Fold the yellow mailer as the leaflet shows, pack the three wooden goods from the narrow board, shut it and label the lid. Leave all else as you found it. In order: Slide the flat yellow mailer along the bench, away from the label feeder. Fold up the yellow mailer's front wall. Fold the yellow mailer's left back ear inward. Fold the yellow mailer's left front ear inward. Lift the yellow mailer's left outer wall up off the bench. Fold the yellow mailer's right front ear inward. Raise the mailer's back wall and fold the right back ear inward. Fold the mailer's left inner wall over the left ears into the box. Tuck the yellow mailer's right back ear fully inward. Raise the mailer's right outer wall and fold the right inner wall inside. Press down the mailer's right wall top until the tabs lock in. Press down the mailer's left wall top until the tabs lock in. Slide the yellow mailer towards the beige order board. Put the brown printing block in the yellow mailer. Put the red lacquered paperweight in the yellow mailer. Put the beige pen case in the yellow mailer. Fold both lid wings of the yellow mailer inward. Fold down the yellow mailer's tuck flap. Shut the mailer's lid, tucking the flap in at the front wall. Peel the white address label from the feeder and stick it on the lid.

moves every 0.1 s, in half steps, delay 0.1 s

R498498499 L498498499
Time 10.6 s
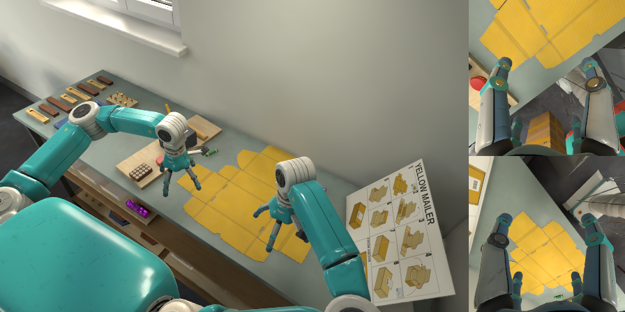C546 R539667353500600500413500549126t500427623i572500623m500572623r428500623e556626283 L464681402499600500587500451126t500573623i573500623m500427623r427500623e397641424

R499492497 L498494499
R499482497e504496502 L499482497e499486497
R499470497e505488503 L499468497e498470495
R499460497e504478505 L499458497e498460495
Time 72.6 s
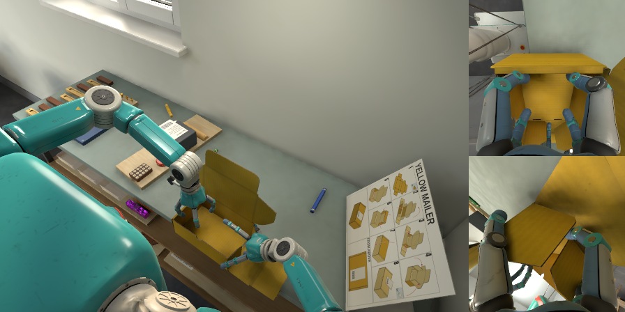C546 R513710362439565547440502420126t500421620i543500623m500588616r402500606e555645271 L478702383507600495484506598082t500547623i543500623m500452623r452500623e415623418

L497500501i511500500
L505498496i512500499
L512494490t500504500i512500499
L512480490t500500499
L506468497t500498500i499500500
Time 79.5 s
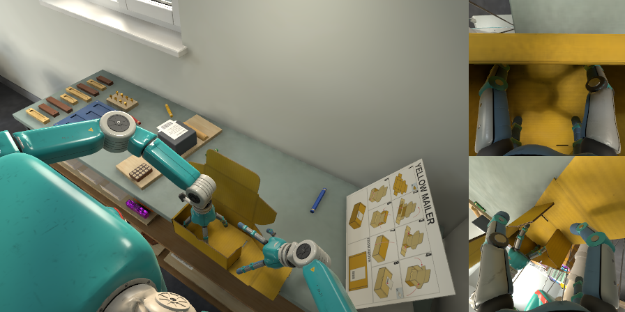C546 R526699352445572543439501421126t500424622i553500624m500583619r402500606e556632262 L484720379500600500483500599126t500574623i574500623m500426623r427500623e424635406

R573478462462506457500
R569494464460508456500 Lt500497501
R565518471461508454500
R558534476461506454500 Li496500501m500503501
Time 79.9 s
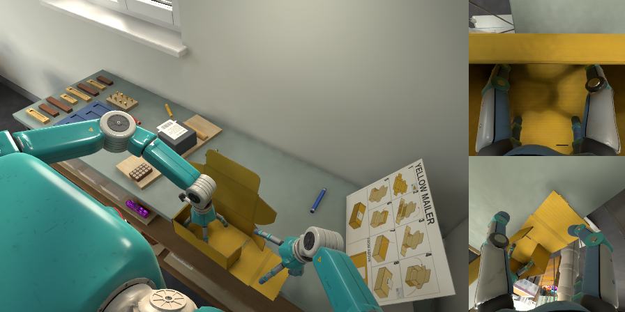C546 R542695343472593523435500424126t500424622i550500624m500584618r402500606e557620262 L484719379500600500483500599126t500574623i574500623m500427623r427500623e424635406

R545534483466506462500
R533526488477506472500 Lt500497502r502500501
R519514494488502484500
Li495500502
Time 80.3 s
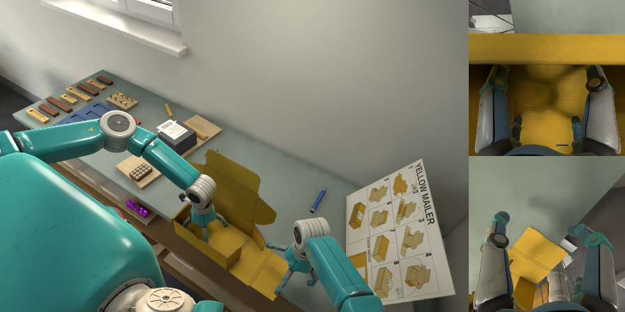C546 R553702338501600500432500427126t500424622i550500624m500584618r402500606e558622270 L484719379500600500483500599126t500573623i574500623m500427623r427500623e424635406

R502500501498500499500 Lm500503502
R500500500
hold
Rt500495497i492500499m500502498 Lt500497501i495500502
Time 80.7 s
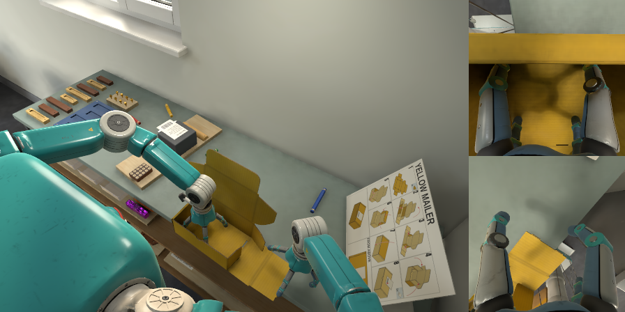C546 R554703337503600497432500427126t500424622i550500624m500584618r402500606e558623271 L484719379500600500483500599126t500573623i574500623m500427623r427500623e424635406

Rt500505501i485500501m500501499 Lm500504502
Rt500508503i488500502m500494503 Li494500502m500504501
Rt500529509i490500502m500481509 Lt500496501
Rt500531508i489500501m500481509
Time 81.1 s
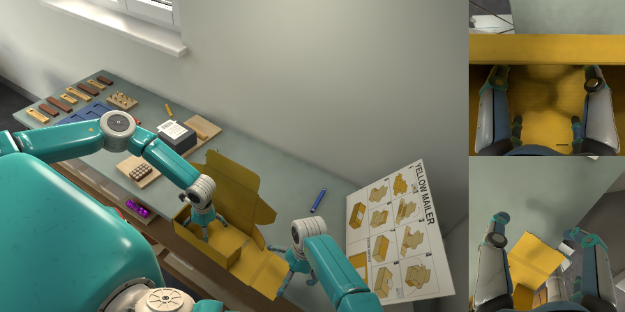C546 R554703337503600497432500427126t500427622i539500624m500581620r402500606e558623271 L484719379500600500483500599126t500573623i574500623m500427623r427500623e424635406

Rt500532505i487500500m500480507 Li494500503
Rt500526501i487500499m500480505
Rt500519499i486500498m500479504 Lr502500500
Rt500513497m500482502 Lm500505502
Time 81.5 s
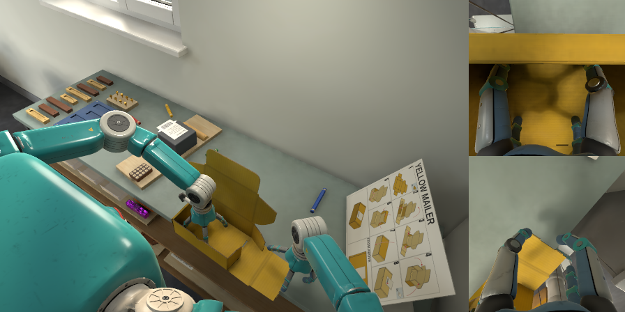C546 R554703337503600497432500427081t500463630i527500625m500557630r402500606e558623271 L484719379500600500483500599126t500573623i574500623m500427623r427500623e424635406

Rt500509497
Rt500508495m500493500 Li493500503r502500501
Rt500507495m500494499
Rt500505497m500494499
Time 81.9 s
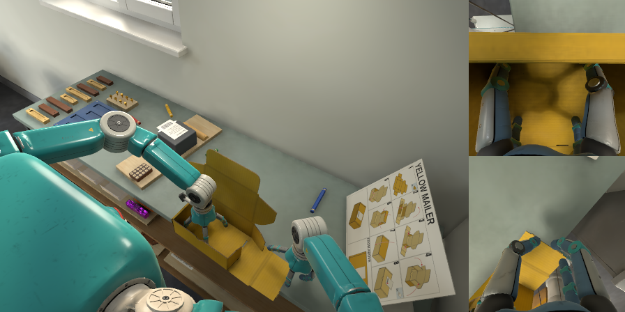C546 R554703337503600497432500427048t500478626i517500624m500540632r402500606e558623271 L484719379500600500483500599126t500573623i574500623m500427623r427500622e424635406

R503502504m500494499
R507518513498498499500m500494499
R514536525496496498500m500494498e502522535 Li492500502
R527544546494488494500m500494498 Lt500495501
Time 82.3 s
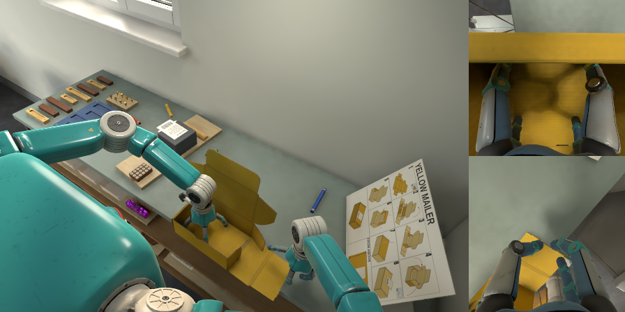C546 R554704338503600497432500427037t500483623i517500624m500534631r402500606e558624272 L484719379500600500483500599126t500573623i573500623m500427623r427500623e424635406

R537540563494480490500m500495498 Lt500495502m500506503
R529532574490472488500m500494498
R511522569490472488500m500494497 Lr503500502
R481508526496484491500m500495497 Li492500503
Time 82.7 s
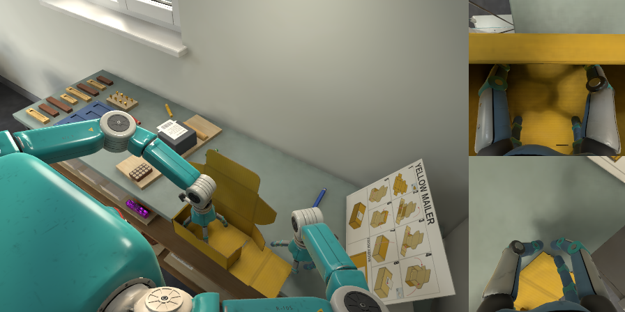C546 R560713351510599492443500418029t500483623i517500624m500526628r402500606e558632287 L484719379500600500483500599126t500573623i573500623m500427623r427500623e424635406

R459500476500500496500m500495497
R446498453501510498500m500495497 Lm500506502
R439500456500514500500
R433500469499518502500
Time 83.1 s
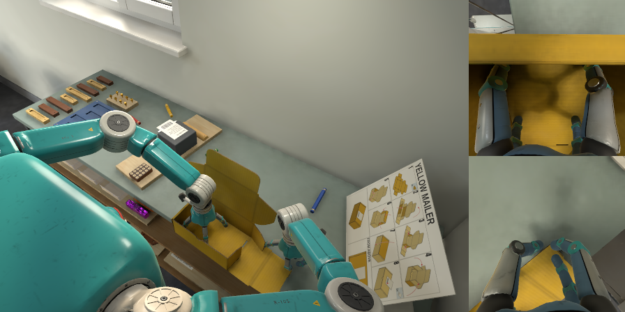C546 R555714351515598491447500415023t500483623i517500624m500520625r402500606e557633289 L484719379500600500483500599126t500573623i573500623m500427623r427500624e424635406

R429500480499520502500
R427500497500524500500 Li491500503
R428500512500528500500r499500499e493516535
R435500529501532503500 Lr503500500
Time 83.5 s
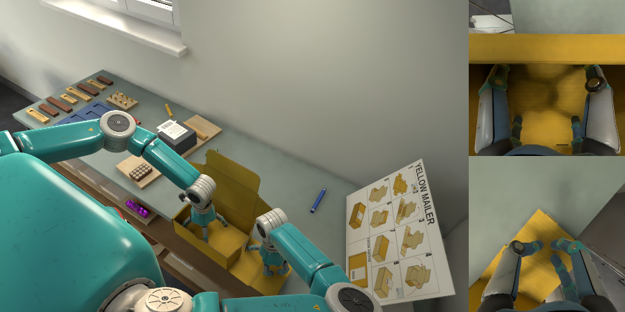C546 R538715345513598489434500425020t500483623i517500624m500517624r403500607e557635288 L484719379500600500483500599126t500573623i573500623m500427623r427500624e424635406

R444502541503532504500r498500498
R462502546505528503500 Li491500504m500507502
R477502540504522502500r496500497
R492502523502514501500r496500496 Lt500494502
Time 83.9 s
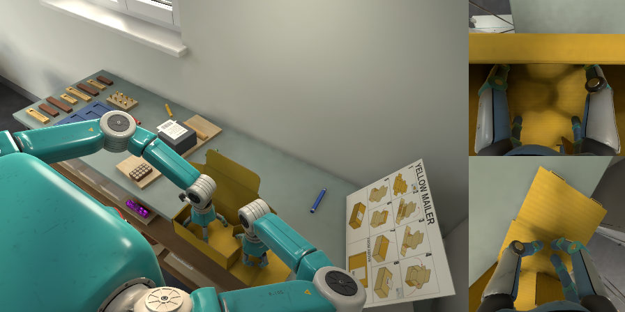C546 R526715352509599488418500442020t500483623i517500624m500517624r403500607e554640298 L484719379500600500483500599126t500573623i573500623m500427623r427500623e424635406

R498500508r496500496
Rr498500498
Lm500507503r503500502
Rr499500500
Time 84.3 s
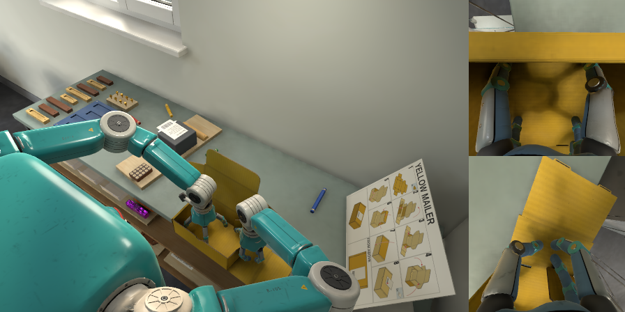C546 R524715355508599488415500447020t500483623i517500623m500517624r400500605e553641300 L484719379499600500483500599126t500573623i573500623m500427623r427500622e424635406

Rr501500501 Li491500503
R504498497499498502500r503500503 Lr503500502
R512496482498490499500r501500500
R521496464496480498500r498500498
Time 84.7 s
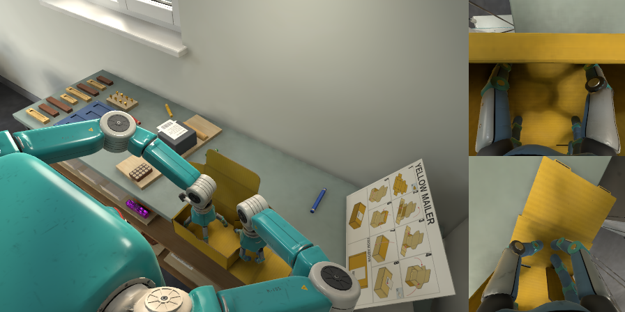C546 R525715355508599488416500446020t500483623i517500623m500517624r403500608e553641300 L484719379500600500483500599126t500573623i573500623m500427623r427500623e424635406

R540496451496472498500r496500496 Lm500507503
R552496444496472498500
R552496437498482499500r498500498
R538498432502494501500 Li490500503
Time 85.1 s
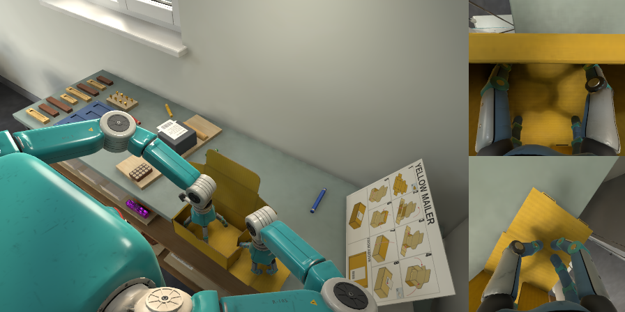C546 R533715344512599488428500431020t500483623i517500623m500517624r401500606e556636291 L484719379500600500483500599126t500573623i573500623m500427623r427500623e424635406

R513500428504504505500 Lr503500501
R489504422508514506500
R479506421510518507500
R476508422510520510500 Lm500508502
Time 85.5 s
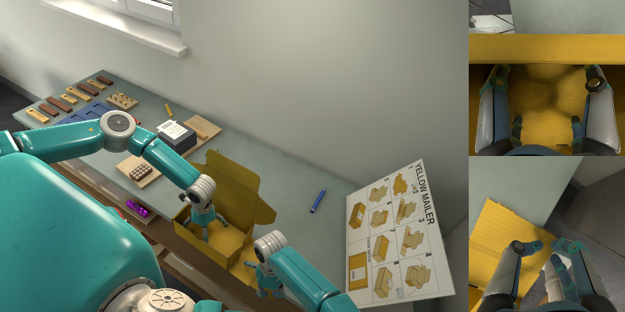C546 R535715330509599491425501434020t500483623i517500623m500517624r401500606e558631274 L484719379500600500483500599126t500573623i573500623m500427623r427500623e424635406

R475512423513524509500e489468426
R473520427516530508500 Lr503500501
R465534443519542510500
R461548459521552511500
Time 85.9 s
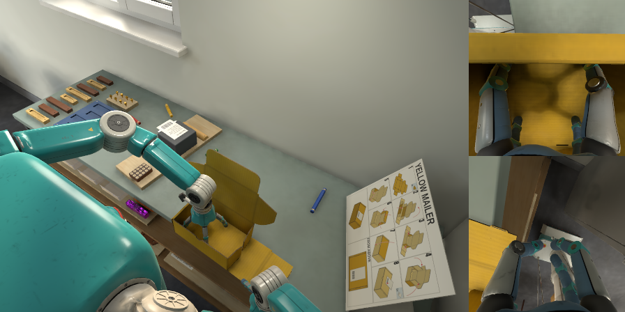C546 R528719311501600502412502452020t500483623i517500623m500517624r401500606e555625257 L484719379500600500483500599126t500573623i573500623m500427623r427500623e424635406

R458558477519556510500
R460560495516552508500
R481548528511536506500 Lm500508504
R503528554505516503500 Lt500494503
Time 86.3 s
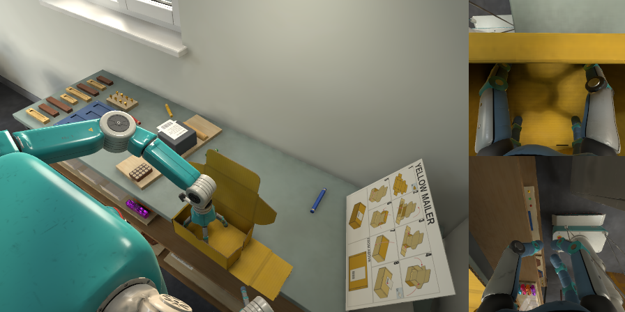C546 R519731308497599516401499489020t500483623i517500623m500517624r401500606e552633250 L484719379500600500483500599126t500573623i573500623m500427623r427500623e424635406

R515488544504504502500 Li490500504
R518450517504500505500e507456499
R517432507509496509500e507428488
R514432516513494514500 Lt500495502
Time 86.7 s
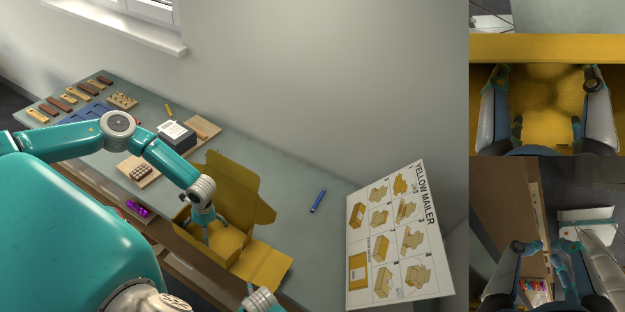C546 R522727315495598520400496492020t500483623i517500623m500517624r402500607e553635253 L484719379500600500483500599126t500573624i573500623m500427624r427500623e424635406

R515440531516492517500
R514448542517490523500 Lt500495501m500507502
R514454550515490526500r498500498
R513458557514490530500
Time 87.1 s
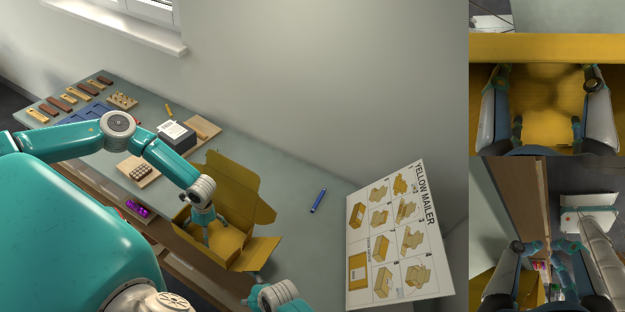C546 R525715323480593530403484485020t500483623i517500623m500517624r403500608e553622251 L484719379500600500483500599126t500573623i573500623m500427623r427500623e424635406

R509464559513492532500 Lr504500501
R505468559511494531500
R502474551508496527500 Li490500503
R500480538506496519500r498500498
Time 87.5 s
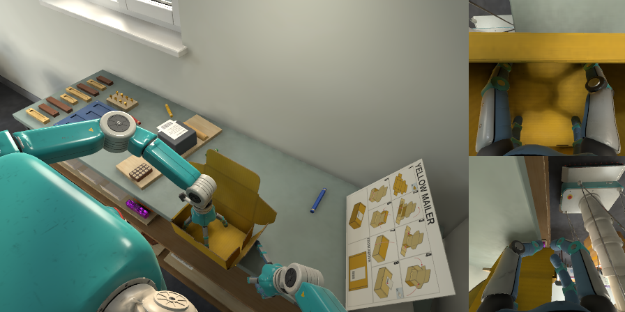C546 R526708334461585536408467478020t500483623i517500623m500517624r403500608e555622255 L484719379500600500483500599126t500573623i573500623m500427623r427500623e424635406

R500490521502498510500
R500496509 Li491500503
hold
hold
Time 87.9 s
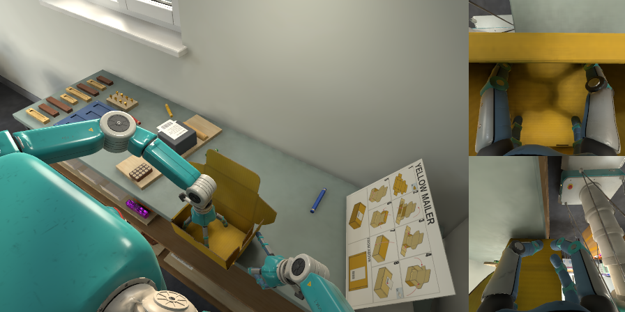C546 R526705339453580537412459476020t500483623i517500623m500517624r402500607e555624257 L484719379500600500483500599126t500573623i573500623m500427623r427500623e424635406

R505486512503500504500t500490500i513500500m500513500r534500518
R511476522503500506500t500479500i521500500m500521500r576500512 Lr504500502
R513472527502498508500t500477499i523500499m500523499r573500506
R512470529502498508500t500484499r553500491
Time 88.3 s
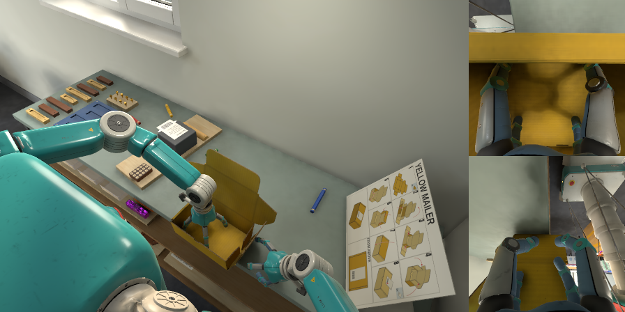C546 R527702342450578538413457475046t500470624i529500624m500529624r448500625e556624258 L484719379500600500483500599126t500573623i573500623m500427623r427500623e424635406

R512472529503500506500
R510472528503500506500i504500500m500505500r494500502
R488480532502500505500m500504500r481500507 Lt500494502
R465488536502500505500r479500507
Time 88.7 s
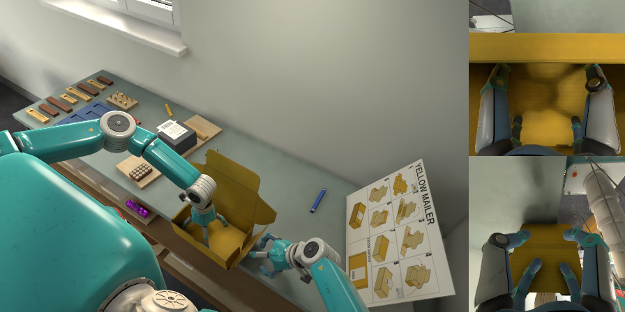C546 R529696349446574540416453474069t500459623i541500623m500541623r477500618e556625261 L484719379500600500483500599126t500573623i573500623m500427623r427500623e424635406

R454500535503500506500m500503500
R454510535r493500501 Lr504500502
R453516534
R455518533497500496500m500501501
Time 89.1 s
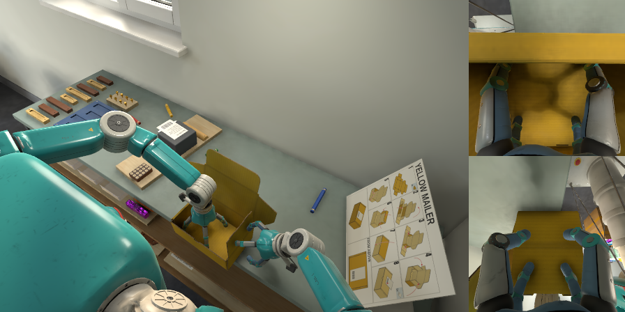C546 R519696356444572541417451473071t500459623i542500623m500543623r459500623e557629267 L484719379500600500483500599126t500573623i573500623m500427623r427500623e424635406

R466518525491500486500
R479516518484500478500
R486516513482500474500e504484552
R491518509484502475500e502486547 Li491500503
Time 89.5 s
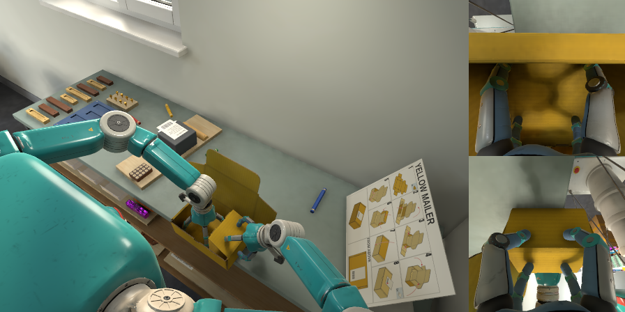C546 R513700361452581534413458476071t500459623i542500623m500543623r459500623e558630276 L484719379500600500483500599126t500573623i573500623m500427623r427500623e424635406

R495512504490502485500e500494530
Re500496513
Rm500499500
hold
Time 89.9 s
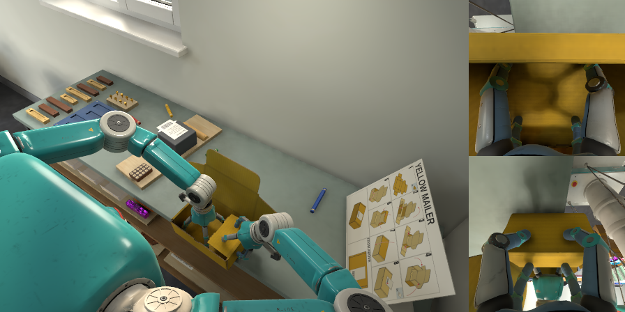C546 R512702361459586530409464479072t500459623i542500623m500544624r459500623e558628283 L484719379500600500483500599126t500573623i573500623m500427623r427500623e424635406

hold
R503506499491500486500t500504500i496500500m500496500r504500500
R504512500482500474500t500512500i488500500m500488499r512500500
R504516502481500467500i488500500
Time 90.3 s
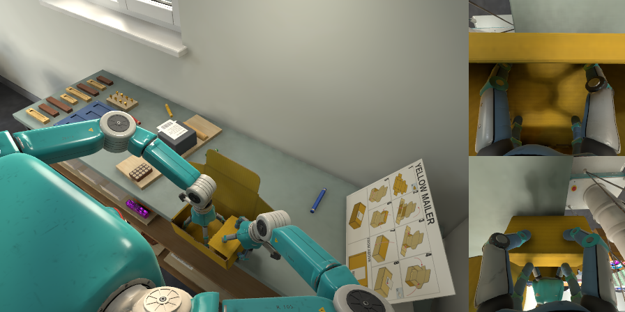C546 R512703361465590526407469480070t500460623i540500623m500543624r459500623e558627284 L484719379500600500483500599126t500573623i573500623m500427623r427500623e424635406

R506520501486502463500t500512500i488500500m500488500r512500500 Lr504500501
R508522502492502460500t500504500m500491500r499500500
R507524504497502458500t500504500i495500500m500502500
R505526507499504459500t500500501i499500499m500498499r502500499
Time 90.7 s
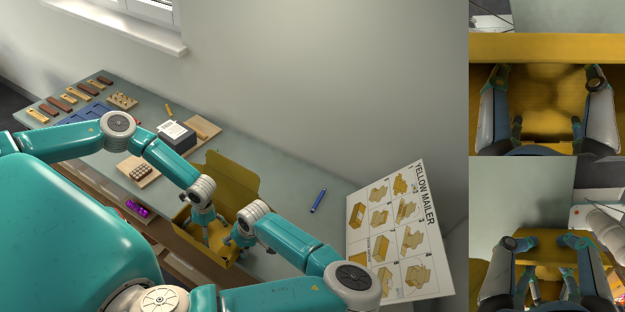C546 R514707361491598518402494483049t500473623i528500623m500535624r467500623e557627295 L484719379500600500483500599126t500573623i573500623m500427623r427500623e424635406

R506526510502506462500t500506498i492500497m500490497r513500497 Lt500495503
R507524508509504471500t500505498
R506522506515502481500m500488498
R505518503513500489500t500504499i494500498m500490498r508500498
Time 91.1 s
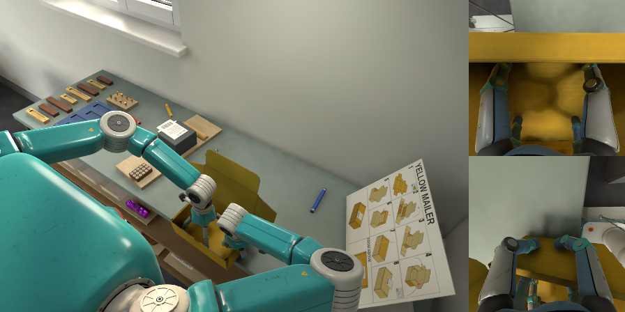C546 R515713363516596522403519487039t500477621i521500621m500530622r475500621e554632303 L484719379500600500483500599126t500573624i573500623m500427623r428500623e424635406

R504516502510500494500t500505499i494500498m500491498r507500498
R504510502t500505499i493500498m500491498r508500498 Lt500495501
R504508500501500498500t500505499i492500498m500491498r508500498
Rt500505498i491500497m500489497r510500497
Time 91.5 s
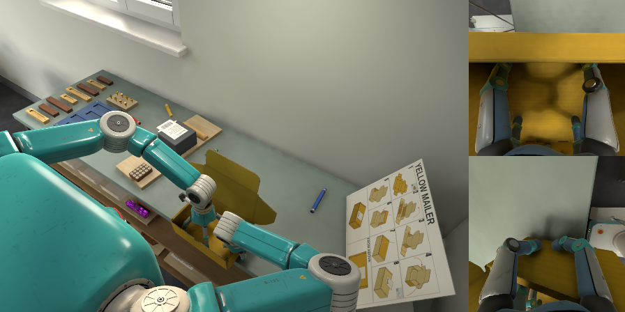C546 R515714364520594528404524488032t500480621i519500620m500526621r478500621e554636303 L484719379500600500483500599126t500573624i573500623m500427623r428500623e424635406

Rt500506497i490500496m500488496r510500496 Lt500496501
R502506501t500506497i489500496m500488496r511500496 Lr503500502
R502506501t500507497i488500495m500488495r512500495
Rt500507497i488500495m500488495r512500495
